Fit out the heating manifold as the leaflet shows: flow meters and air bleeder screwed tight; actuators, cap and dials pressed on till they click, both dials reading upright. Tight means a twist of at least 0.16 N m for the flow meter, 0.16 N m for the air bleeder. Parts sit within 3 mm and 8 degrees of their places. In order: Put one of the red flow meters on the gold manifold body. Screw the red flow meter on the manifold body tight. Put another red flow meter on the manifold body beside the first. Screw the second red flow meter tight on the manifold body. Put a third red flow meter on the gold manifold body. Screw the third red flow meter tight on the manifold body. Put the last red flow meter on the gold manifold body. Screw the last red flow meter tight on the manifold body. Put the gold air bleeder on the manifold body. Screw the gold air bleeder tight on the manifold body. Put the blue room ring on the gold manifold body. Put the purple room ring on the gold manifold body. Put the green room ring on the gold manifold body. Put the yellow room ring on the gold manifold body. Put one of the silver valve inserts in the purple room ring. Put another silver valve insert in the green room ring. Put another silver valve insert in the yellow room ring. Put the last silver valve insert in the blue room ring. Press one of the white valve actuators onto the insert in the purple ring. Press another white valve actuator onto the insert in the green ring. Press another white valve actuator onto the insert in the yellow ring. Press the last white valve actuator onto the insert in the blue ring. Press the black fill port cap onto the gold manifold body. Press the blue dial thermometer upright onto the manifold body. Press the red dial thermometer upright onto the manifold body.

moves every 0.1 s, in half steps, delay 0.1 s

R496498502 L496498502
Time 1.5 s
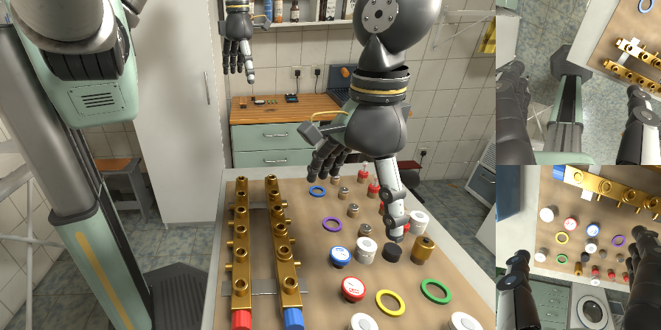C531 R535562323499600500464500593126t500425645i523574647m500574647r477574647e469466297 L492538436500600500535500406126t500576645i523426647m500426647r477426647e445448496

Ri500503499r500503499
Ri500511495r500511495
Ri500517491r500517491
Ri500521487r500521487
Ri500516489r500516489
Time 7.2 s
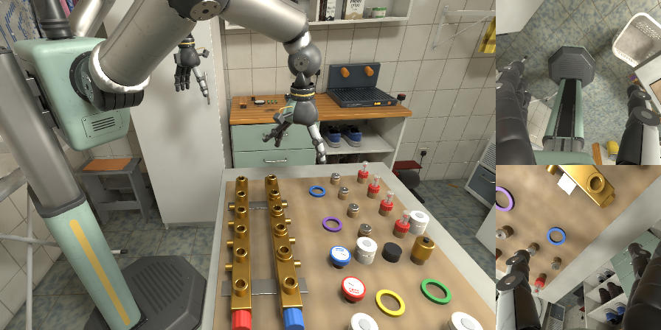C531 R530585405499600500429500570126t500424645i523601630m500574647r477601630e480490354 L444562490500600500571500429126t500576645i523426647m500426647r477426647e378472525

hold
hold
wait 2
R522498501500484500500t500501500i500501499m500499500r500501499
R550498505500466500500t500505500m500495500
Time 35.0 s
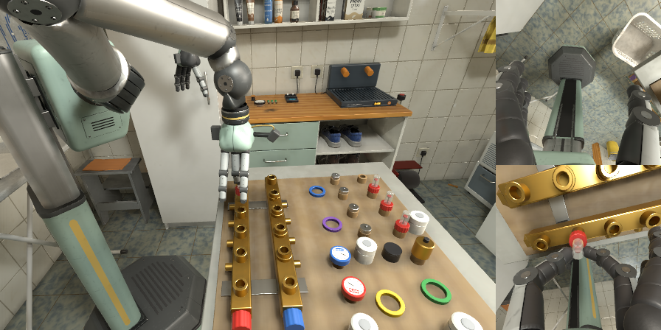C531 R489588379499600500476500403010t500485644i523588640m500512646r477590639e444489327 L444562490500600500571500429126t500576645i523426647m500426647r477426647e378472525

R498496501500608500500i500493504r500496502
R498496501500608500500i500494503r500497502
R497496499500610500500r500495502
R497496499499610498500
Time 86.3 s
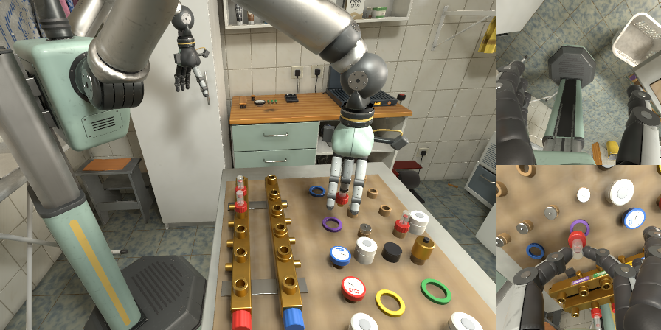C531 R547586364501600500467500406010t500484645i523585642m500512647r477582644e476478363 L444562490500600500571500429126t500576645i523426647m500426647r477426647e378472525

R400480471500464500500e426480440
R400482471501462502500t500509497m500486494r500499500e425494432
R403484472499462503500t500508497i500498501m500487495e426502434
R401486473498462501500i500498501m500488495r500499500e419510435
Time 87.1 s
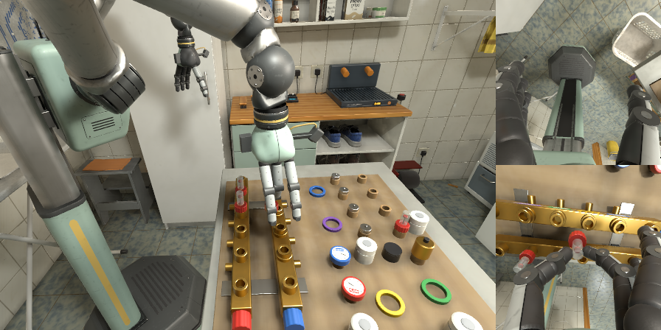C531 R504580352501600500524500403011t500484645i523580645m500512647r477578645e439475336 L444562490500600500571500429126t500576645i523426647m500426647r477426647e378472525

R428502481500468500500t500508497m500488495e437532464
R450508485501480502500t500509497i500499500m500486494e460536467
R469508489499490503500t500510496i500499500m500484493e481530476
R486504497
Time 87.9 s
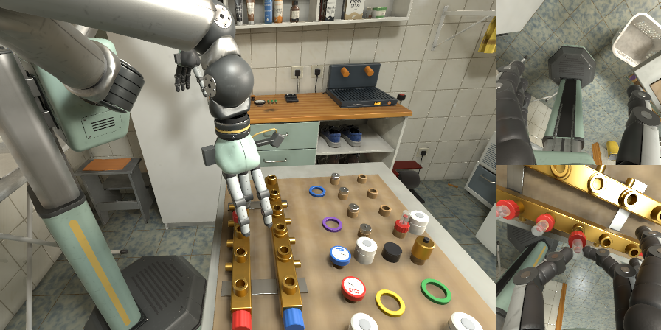C531 R490582348500600500544500410010t500484644i523577645m500512647r477578645e423485326 L444562491500600500571500429126t500576645i523426647m500426647r477426647e378472525

R497500499500498500500
R499504498500496500500
R499508498500494500500
R499508498499492498500
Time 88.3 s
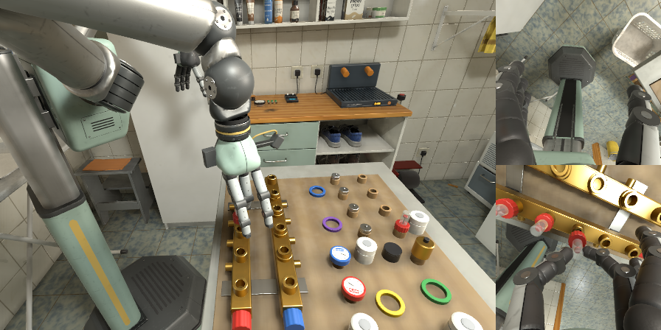C531 R490583348500600500546500411010t500484644i523577645m500512647r477578645e423485326 L444562490500600500571500429126t500576645i523426647m500426647r477426647e378472525

R497508499
R496508500
R496508500
R497508499
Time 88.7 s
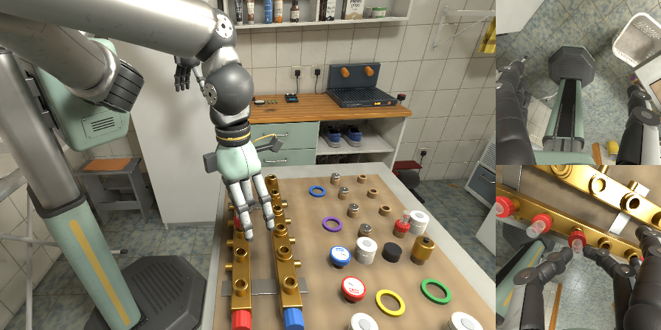C531 R490585348501600500548500412010t500484644i523577645m500512647r477578645e424486325 L444562490500600500571500429126t500576645i523426647m500426647r477426647e378472525

R496508502
R496508502
R496508502
R496506502
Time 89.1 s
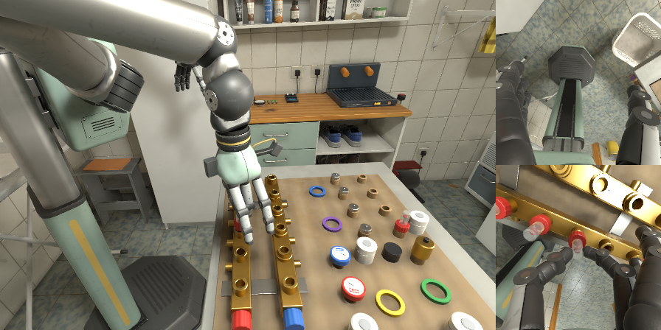C531 R490587348500600500548500412010t500484645i523577645m500512646r477578645e424487325 L444562490500600500571500429126t500576645i523426647m500426647r477426647e378472525

R497498499t500511496m500484493
hold
hold
hold
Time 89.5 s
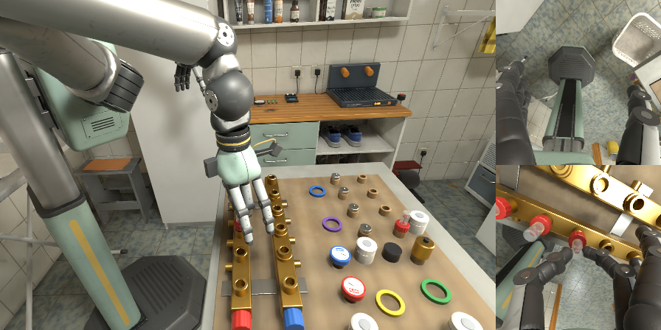C531 R490587348500600500548500412010t500484645i523577645m500512646r477578645e425487325 L444562490500600500571500429126t500576645i523426647m500426647r477426647e378472525

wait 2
R497500499500502500500
R497500499501506502500
R497500499501510502500
R497502499500522500500
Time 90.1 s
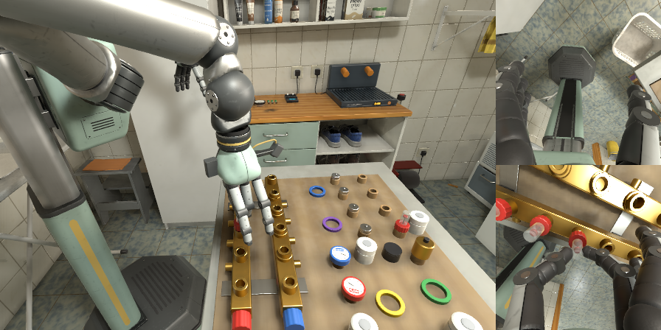C531 R490587348500600500546500411010t500484645i523577645m500512646r477578645e425487325 L444562490500600500571500429126t500576645i523426647m500426647r477426647e378472525

R497502499500556500500
R497500499500590500500
R497500499500606500500
R497502499500612500500e501522487
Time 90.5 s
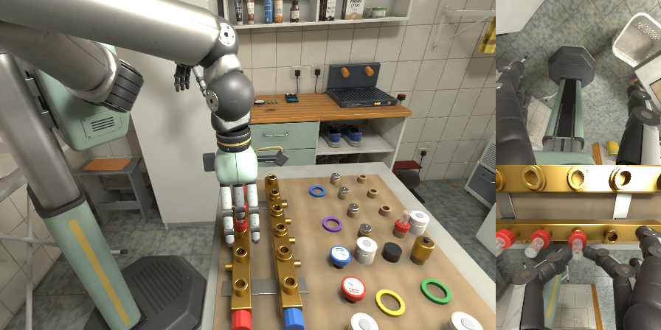C531 R490587348500600500499500400010t500484645i523577645m500512646r477578645e425488324 L444562490500600500571500429126t500576645i523426647m500426647r477426647e378472525

R498500501500612500500
R498500501500610500500
R498500501500610500500
R500500500500610500500
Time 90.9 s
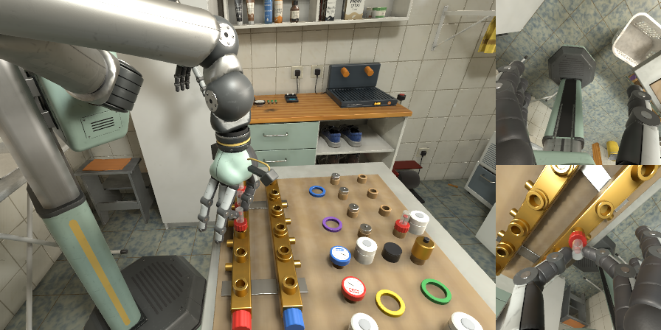C531 R490588348500600500426500433010t500484645i523577645m500512646r477578645e425491322 L444562490500600500571500429126t500576645i523426647m500426647r477426647e378472525

R500500500502610499500e502520490
R500500500502610499500
R499500498500608500500
R499500498500610500500e504492505
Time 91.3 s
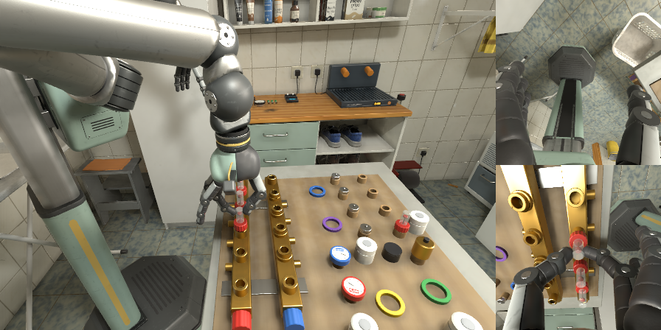C531 R490588348500600501400500508010t500485644i523577645m500513646r477578645e425495320 L444562490500600500571500429126t500576645i523426647m500426647r477426647e378472525

R500500500500610500500
R500500500500608500500
R499500498500610500500
R499500498500612500500
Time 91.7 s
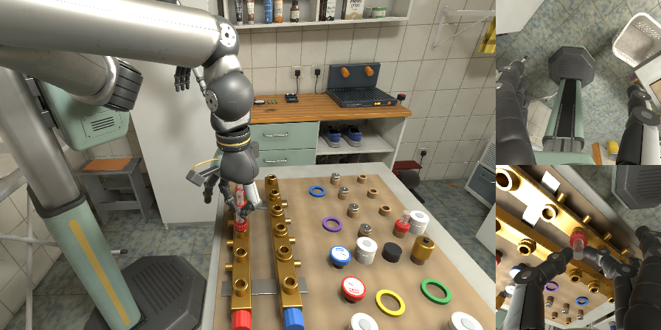C531 R490588348500600500438500578010t500485644i523577645m500513646r477578645e425494320 L444562491500600500571500429126t500576645i523426647m500426647r477426647e378472525

R499500498500610500500e503488507
R499500498499610498500
R499500498499610498500
R499500498500610500500
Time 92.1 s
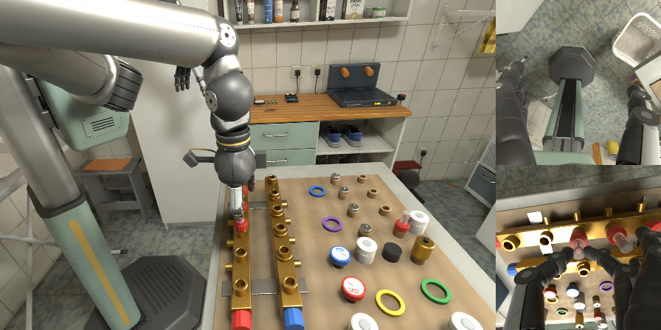C531 R490588348500600500515500599010t500485644i523577645m500513647r477578645e425494321 L444562491500600500571500429126t500576645i523426647m500426647r477426647e378472525

R499500498500610500500
R499500498500612500500e503494503
R499498498500610500500e501482508
R499498498500612500500m500481492
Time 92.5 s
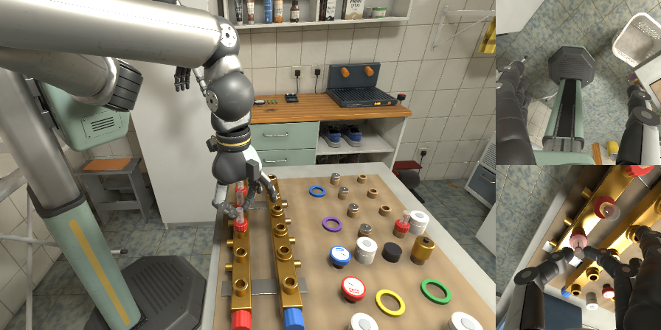C531 R490588348499600500583500556010t500485644i523577645m500513646r477578645e425495320 L444562490500600500571500429126t500576645i523426647m500426647r477426647e378472525

R499500498500608500500
R498500496500610500500
R498498496500610500500m500483493
R497498497499602498500
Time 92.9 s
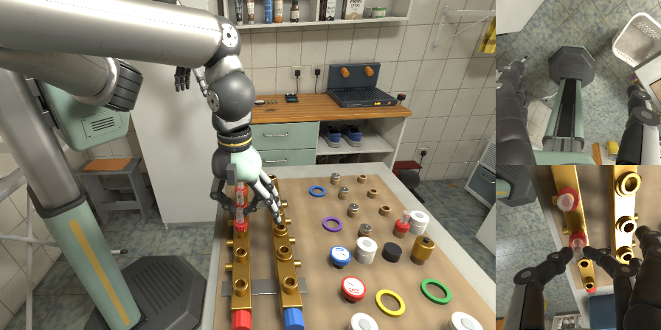C531 R490588348499600500598501479010t500484645i523577645m500512646r477578645e426495320 L444562490500600500571500429126t500576645i523426647m500426647r477426647e378472525

R497498497499566498500
R497498497500524500500
Rt500510496m500485493
hold
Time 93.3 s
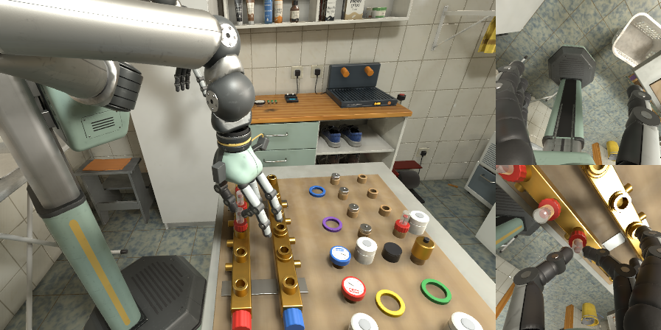C531 R490588348500600500582500443010t500484645i523577645m500512646r477578645e425497319 L444562490500600500571500429126t500576645i523426647m500426647r477426647e378472525

R497500499t500507497m500489495
Rt500503499m500496499
Rt500499500m500501500
R497498499500496500500
R497498499500494500500t500499500m500501500
R497500499500492500500m500501500
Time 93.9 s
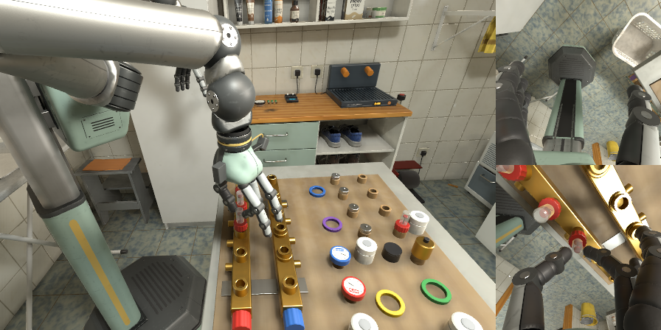C531 R490588348499600500583501445014t500482645i523577645m500514647r477578645e425497319 L444562490500600500571500429126t500576645i523426647m500426647r477426647e378472525

R496500500500482500500t500497500m500503500
R496498500499446498500t500495500i500508496m500506500r500508496
R497498499499410498500t500495500i500514493r500516491
R498498501500396500500t500498500i500514492r500516490
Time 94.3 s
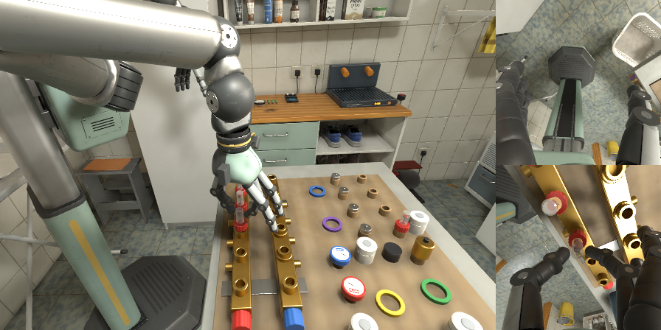C531 R490588348500600500596500471021t500479645i523581643m500517647r477582643e425496320 L444562490500600500571500429126t500576645i523426647m500426647r477426647e378472525

R498498501500392500500i500516490r500515490
R498498501500392500500t500501500i500512491r500510493e500490504
R496498500500390500500i500509493r500507495
R496498500500390500500
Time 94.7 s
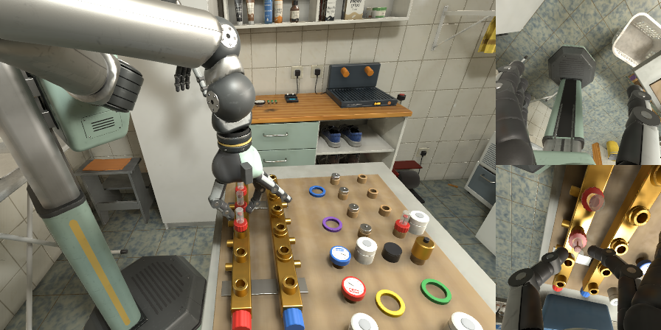C531 R490588348500600500587500549024t500478645i523599632m500520647r477600631e425493321 L444562490500600500571500429126t500576645i523426647m500426647r477426647e378472525

R496498500500390500500
R497498499500390500500i500501499r500502498
R498498501499390498500i500501499
R498498501499390498500e500490504
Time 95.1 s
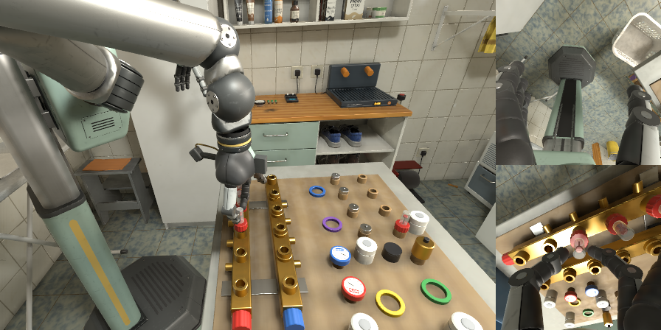C531 R490588348500600500512500599024t500478645i523602630m500520647r477601631e425488324 L444562490500600500571500429126t500576645i523426647m500426647r477426647e378472525

R497498499500392500500e500514491
R497498499500390500500e502518490
R497498499500390500500
R496498502500392500500
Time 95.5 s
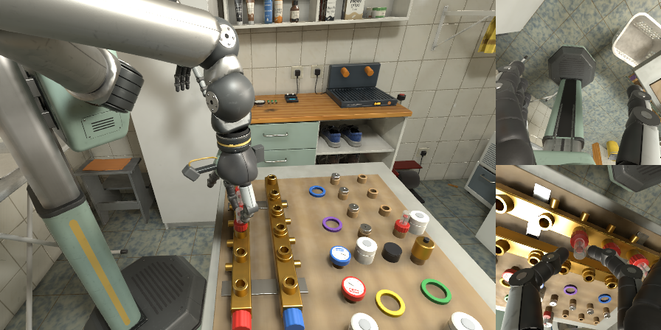C531 R490588348500600500444500583024t500478645i523603629m500520647r477601631e425490323 L444562490500600500571500429126t500576645i523426647m500426647r477426647e378472525

R496498502499392498500e504494505
R498498501499390498500e500516489
R497498499500390500500
R497498499500392500500
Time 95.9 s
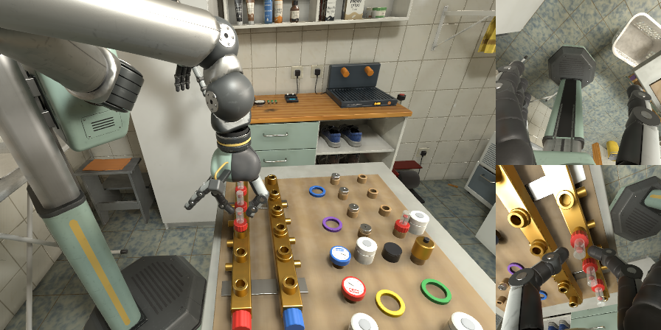C531 R490588348500600500401500515024t500478645i523603629m500520647r477601631e425490323 L444562491500600500571500429126t500576645i523426647m500426647r477426647e378472525

R497498499499392498500e501488506
R496498502499392498500e500508496
R496498502500390500500e502518490
R497498499500390500500
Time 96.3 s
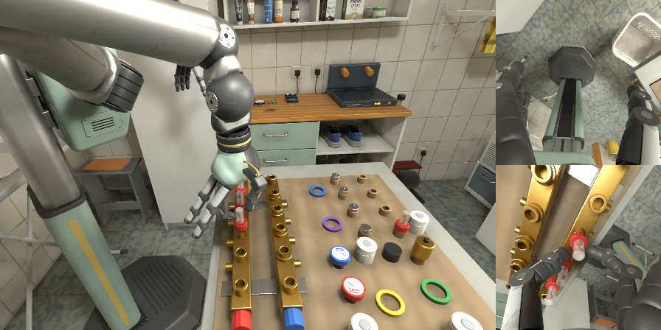C531 R490588348500600500422500438024t500478645i523603629m500520647r477601631e425489323 L444562491500600500571500429126t500576645i523426647m500426647r477426647e378472525

R497498499500392500500
R496498500499390498500e501486508
R496498502499390498500
R496498502500390500500e503494503
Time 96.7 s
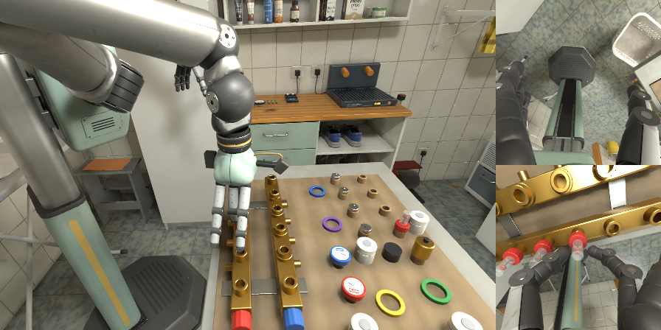C531 R490588348500600500492500400024t500478645i523603629m500520647r477601631e425488324 L444562490500600500571500429126t500576645i523426647m500426647r477426647e378472525

R494498501500400500500e500514491
R496498502500438500500
R497498499500478500500
hold
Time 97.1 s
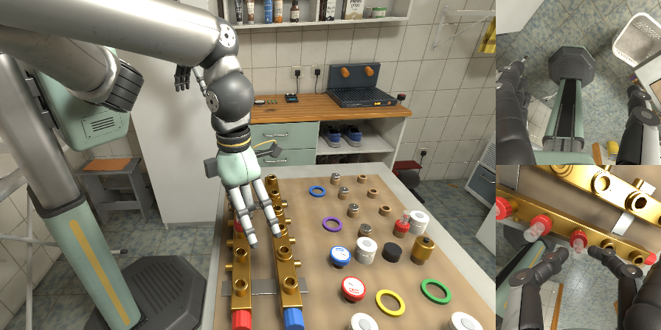C531 R490588348499600500548501412024t500478645i523603629m500520647r477601631e425489323 L444562490500600500571500429126t500576645i523426647m500426647r477426647e378472525

hold
Rt500502500m500498500r500502498
Rt500505500m500495500
R498498501500504500500t500505500m500495500
R498498501500506500500t500505500m500495500
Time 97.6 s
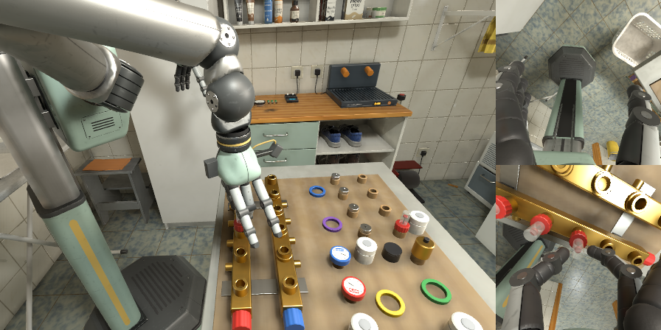C531 R490588348499600500548501412019t500481645i523603629m500517647r477600631e425489323 L444562490500600500571500429126t500576645i523426647m500426647r477426647e378472525

R496498502499508498500t500502499m500497499r500502498
R496498500499518498500t500506498i500497503m500490496r500501499
R497496499500554500500t500511495i500494505m500482492r500498502e501514493
R497496499500590500500t500514494i500494505m500478490r500495504
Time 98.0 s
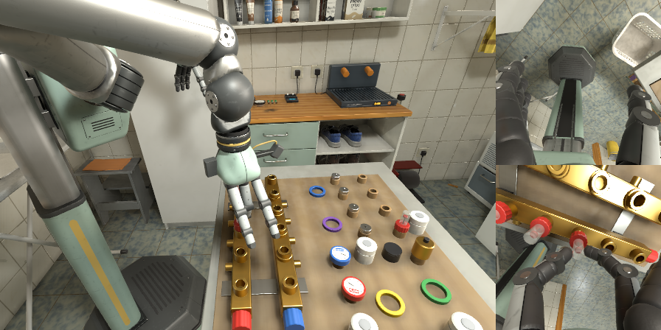C531 R490588348500600500541500409013t500483645i523602629m500514646r477600632e425489323 L444562490500600500571500429126t500576645i523426647m500426647r477426647e378472525

R496498502500604500500i500494505r500493505
R496496502500610500500t500514494i500494505r500493505
R498496501502610499500i500493505r500493505
R498496501502610499500i500494505r500493504e502520488
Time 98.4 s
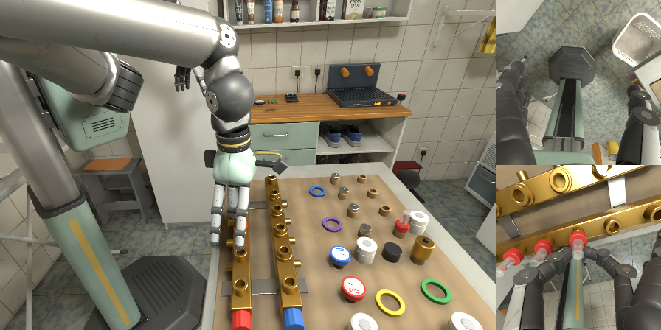C531 R490588348500600500470500405010t500485644i523595635m500512646r477593637e425492322 L444562490500600500571500429126t500576645i523426647m500426647r477426647e378472525

R498496501500610500500r500494504
R498496501500608500500i500497502
R498496501500610500500i500499501r500496502e501490506
R498496501500608500500r500498501
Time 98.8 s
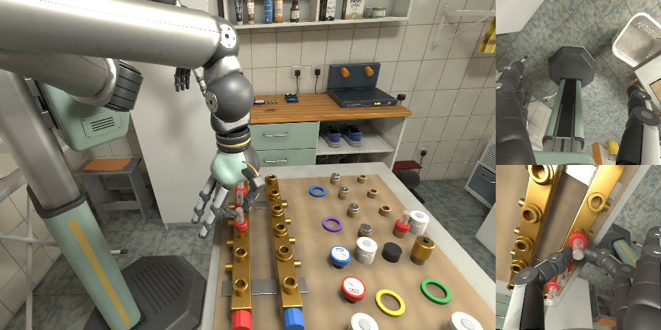C531 R490588348500600500409500458010t500485644i523588641m500513646r477586642e425495320 L444562490500600500571500429126t500576645i523426647m500426647r477426647e378472525

R498496501500608500500
R498496501500610500500r500498501
R498496501500608500500
R498496501499610498500e501494502
